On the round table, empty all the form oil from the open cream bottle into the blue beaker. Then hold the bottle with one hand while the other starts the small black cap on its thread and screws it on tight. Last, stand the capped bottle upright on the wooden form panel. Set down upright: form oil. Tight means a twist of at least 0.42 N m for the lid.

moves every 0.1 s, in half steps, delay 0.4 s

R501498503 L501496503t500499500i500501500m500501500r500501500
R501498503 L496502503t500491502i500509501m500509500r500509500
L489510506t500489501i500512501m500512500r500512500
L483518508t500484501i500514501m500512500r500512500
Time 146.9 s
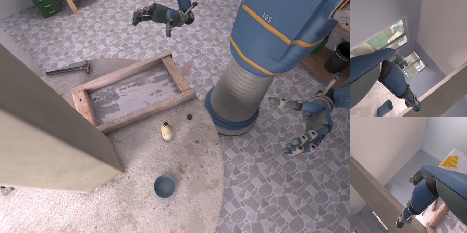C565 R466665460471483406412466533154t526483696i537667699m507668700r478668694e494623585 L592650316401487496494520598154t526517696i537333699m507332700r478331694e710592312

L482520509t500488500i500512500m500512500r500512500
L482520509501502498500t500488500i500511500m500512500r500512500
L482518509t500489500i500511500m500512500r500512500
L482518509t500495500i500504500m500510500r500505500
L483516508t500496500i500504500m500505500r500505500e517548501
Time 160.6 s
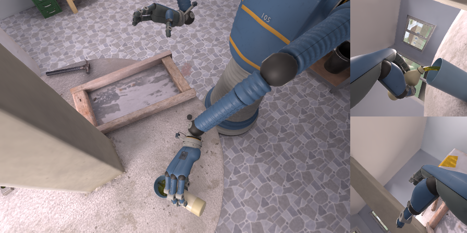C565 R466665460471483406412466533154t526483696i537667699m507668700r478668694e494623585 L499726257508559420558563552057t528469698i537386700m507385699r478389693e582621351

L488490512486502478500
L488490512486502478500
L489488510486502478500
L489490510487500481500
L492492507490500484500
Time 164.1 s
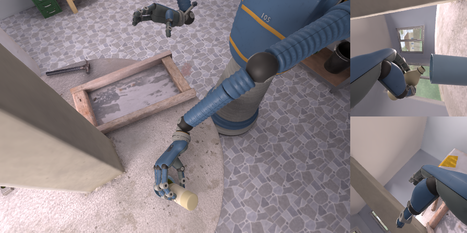C565 R466665460471483406412466533154t526483696i537667699m507668700r478668694e494623585 L492720261526533409579547539057t528469698i537386700m507385699r478389693e577633363

R516512481502498501500t500511502i500489501m500488500r500488500 L511498496504500506500
R528530460506494505500t500511501i500487501m500488500r500488500 L517500492509500513500
R535544444514490509500t500512500i500488500m500488500r500488500 L520502490511500518500
R539550435520484514500t500510500i500489500m500488500r500488500 L524504487516500527500
R539548436527480517500t500511500i500489500m500488500r500488500 L526508488519498531500
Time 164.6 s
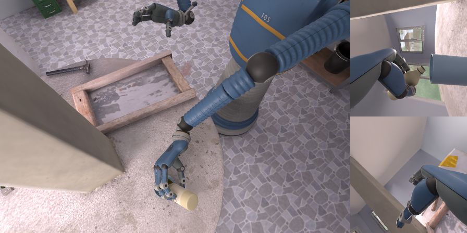C565 R466665460471483406412466533154t526484697i537665699m507667700r478667694e494623585 L492720261526533409579547539057t528469698i537386700m507385699r478389693e577633363

R535542444531476519500t500512500i500489500m500488500r500488500 L526506486520498533500
R533538447535476521500t500511500i500489500m500488500r500488500 L528508487521498532500e522492462
R530538450535476521500t500511500i500489500m500488500r500488500 L526508486520500533500
R530536450535476521500t500510500i500489500m500488500r500488500e490464478 L526512486521498532500
R529534447535476521500t500509500i500488500m500488500r500488500 L525514485520498533500
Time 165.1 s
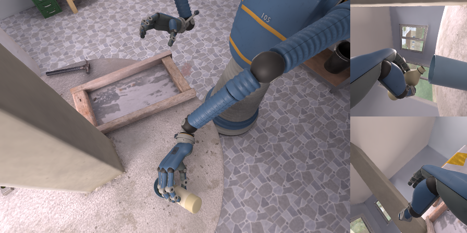C565 R472675448480491403413456522117t527503698i537645700m507646700r478646694e490626573 L495722259519545413571555544057t528469698i537386700m507385699r478389693e578627358

R528534449535476521500t500510500i500488500m500488500r500488500 L524514487521498532500
R529534447533476520500t500509500i500488500m500488500r500488500 L523514489520500533500
R529534447533476520500t500509500i500494500m500495500r500495500 L523512489520500533500
R532534446532476522500t500510500i500494500m500495500r500495500 L520512490520500533500
R532534446534476522500t500501500i500497500m500499500 L519510491521500532500
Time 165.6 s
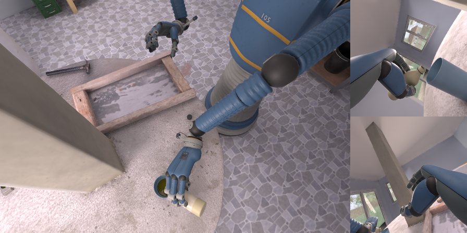C565 R480686437498513401420441494081t527520698i537626700m507626700r478626694e488619568 L500726257506561421556564553057t528469698i537386700m507385699r478389693e584621349

R532534446534476522500t500508498i500491498m500494499 L516506494521504532500
R531534444535478521500t500504500i500499500m500498500 L513502500521508532500
R532534445535478521500t500510498i500496499m500498499 L512494508521510530500
R533534443533478520500t500500501i500503501m500501501 L508488517521514530500
R532534445532476522500t500499500e500454414 L503476528520514529500
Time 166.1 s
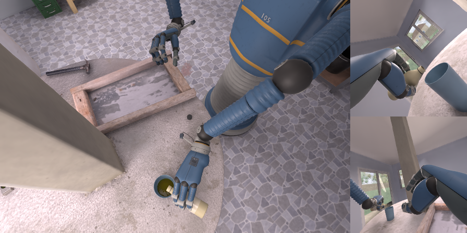C565 R487696425513537408434434464056t527533698i537613700m507615700r478614694e485610558 L503730255488571431539567563057t528469698i537386700m507385699r478389693e590618341

R532534445532476522500 L500474538520516529500
R534536445534476522500t500499500 L495468548520516529500
R532536445534478522500i500501500 L492464556520516529500
R535538444532478522500 L489462561520516529500
R535538444532478522500 L488460567520516529500
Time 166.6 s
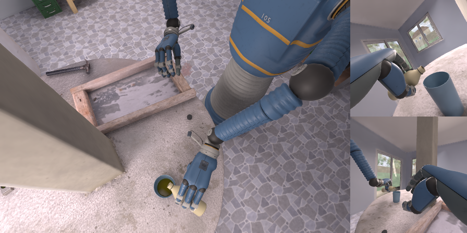C565 R494706413520561423453438438049t527538698i537611700m507613700r478614694e484598542 L503730258466576445529565571057t528469698i537386700m507385699r478389693e599612332

R534540445531476523500 L485458575521518530500
R533540447531476523500 L482456580521518532500e533504476
R533542449531476523500 L480456586519516531500
R533546449532478522500 L478460594520516529500
R533546449531478523500 L477462597520516529500
